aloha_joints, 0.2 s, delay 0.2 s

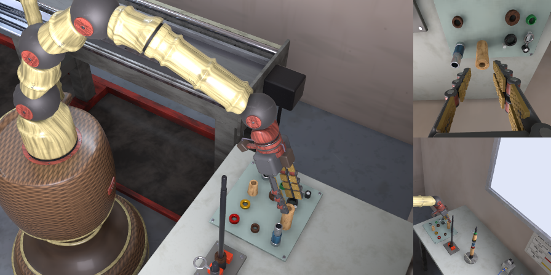R joints 11 21 20 76 -6 40 13, 768 -165 122, 37 -14 -92, 34 94 -1, 44. Torso joints 17. Camera 707 -914 1166, -13 65 -75, 98 20 0
[0.195, 0.361, 0.352, 1.330, -0.108, 0.697, 0.224, 0.33, 0.017]

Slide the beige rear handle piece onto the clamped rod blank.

[0.195, 0.375, 0.368, 1.335, -0.113, 0.663, 0.230, 0.34, 0.017]
